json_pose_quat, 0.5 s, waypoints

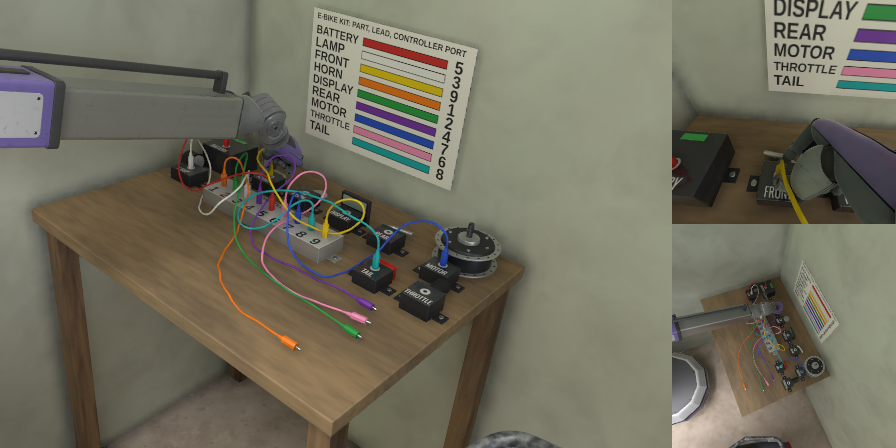R 933 228 58, -4 54 -84, 98 -12 -13, 0, tips 11 37 123, 16 58 121, 7 33 70, -8 29 64, -17 31 56. Base. Camera 103 -859 663, 61 63 -48, 75 -66 9
{"arm": {"position": [0.933, 0.228, 0.058], "rotation": [0.229, -0.729, -0.623, -0.167], "gripper": 0.000, "thumb": [0.011, 0.037, 0.123], "index": [0.016, 0.058, 0.121], "middle": [0.007, 0.033, 0.070], "ring": [-0.008, 0.029, 0.064], "little": [-0.017, 0.031, 0.056]}, "base": [0.000, 0.000, 0.000]}

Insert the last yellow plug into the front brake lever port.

{"arm": {"position": [0.934, 0.229, 0.051], "thumb": [0.018, 0.071, 0.106], "index": [0.021, 0.031, 0.109], "middle": [0.007, 0.032, 0.070], "ring": [-0.008, 0.028, 0.063], "little": [-0.017, 0.031, 0.057]}}
